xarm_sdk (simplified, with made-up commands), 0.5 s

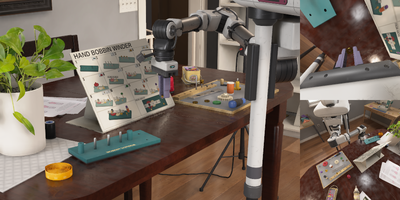R 418 340 126, 1 -1 -100, 100 9 1, 21. Base. Camera -1139 999 583, 90 -35 -27, -37 -93 -1
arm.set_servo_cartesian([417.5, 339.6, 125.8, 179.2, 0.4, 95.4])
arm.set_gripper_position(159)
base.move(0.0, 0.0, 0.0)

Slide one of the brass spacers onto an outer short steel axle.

arm.set_servo_cartesian([359.9, 451.9, 118.3, 179.0, 0.0, 107.4])
arm.set_gripper_position(0)
base.move(-0.3, 0.1, 0.0)
